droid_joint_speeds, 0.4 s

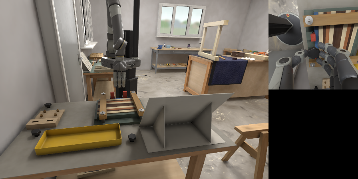R joints -46 14 12 139 -18 30 12, 258 294 1000, 4 1 -100, 68 73 4, 34, tips 0 -28 176, 30 22 178, 0 29 178, -30 23 178. Torso joints 853. Base. Camera 908 1037 1353, -69 -62 -37, -68 73 3

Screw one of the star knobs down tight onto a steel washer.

[-0.41, -0.05, 0.19, -0.04, -0.05, 0.12, 0.42, 0.87, 0.000, -0.003, 0.003, 0.000, 0.004, 0.000, 0.000, 0.003, 0.002, 0.000, 0.003, 0.000, 0.000, 0.000, 0.000, 0.000]
